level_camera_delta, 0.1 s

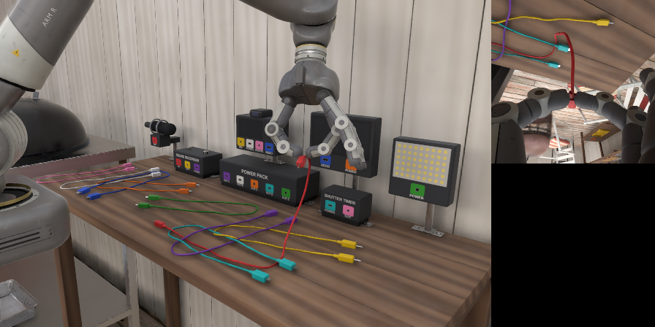R 109 180 736, -7 94 -33, 91 -7 -40, 5, tips 0 -17 159, 30 96 176, 0 11 159, -30 96 176. Base. Camera 392, 0 25 97, 100 0 0

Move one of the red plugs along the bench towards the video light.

R533531468500465499495t500516489i500500500m500478486r500500500 B500500500
